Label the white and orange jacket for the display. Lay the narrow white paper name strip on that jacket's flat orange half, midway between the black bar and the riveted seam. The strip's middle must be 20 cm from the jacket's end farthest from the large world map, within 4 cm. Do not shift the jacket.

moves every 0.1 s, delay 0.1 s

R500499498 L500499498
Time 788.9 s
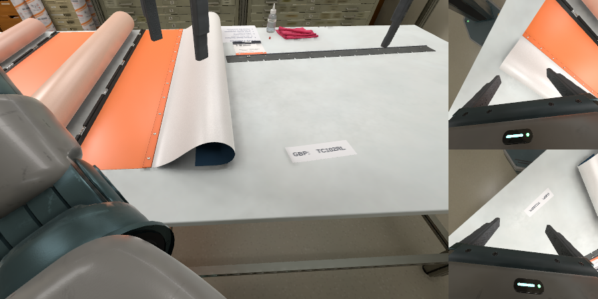C547 R593544348500600500426500567128e599493265 L477546362500600500426500567128e398489333 E542547

E493490
E477467
E458441
E449429
E456439
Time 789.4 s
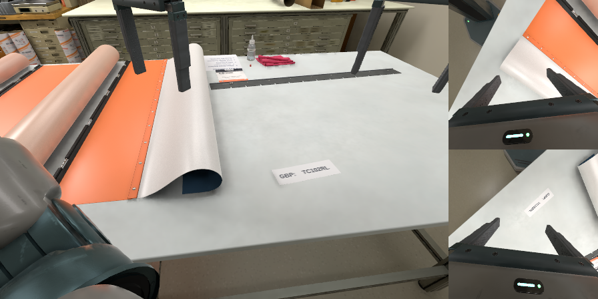C539 R580547356500600500420500560128e595496273 L464549357500600500420500559128e388492321 E536538

hold
hold
hold
hold
hold
hold
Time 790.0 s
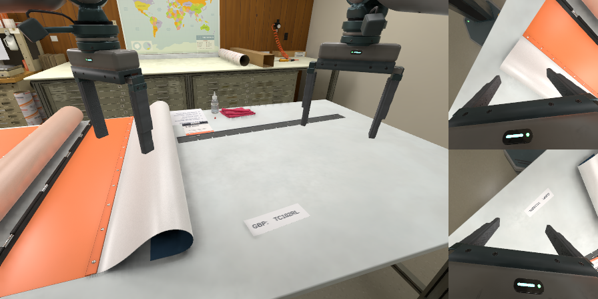C529 R564551364500600500413500549128e589500284 L448552351500600500413500549128e377495305 E529529

hold
R500498498 L500497499
R500494498e498497502 L500494499e501495502
R500488498e498491502 L500488498e501489502
R501481498e499483502 L501481498e501481502
R501474498e498478502 L501474498e501475502
R501468498e497474503 L501467498e502470501
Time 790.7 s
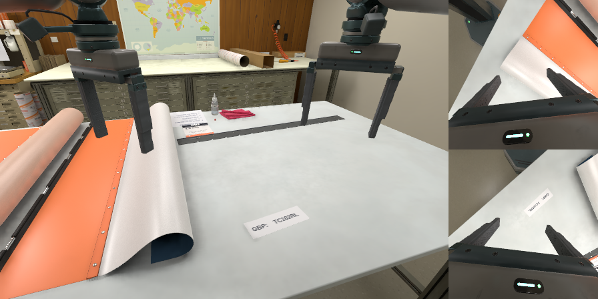C529 R564550363500600500413500549128e589500283 L448552351500600500413500549128e377496305 E529529

R500463498e495472503 L501463498e503468500
R500465498e495472503 L500464498e502468501
R500467498e496472502 L500467498e502470501
R500469498e497473502 L500469498e501471502
R501471498e498473502 L500471499e501471502
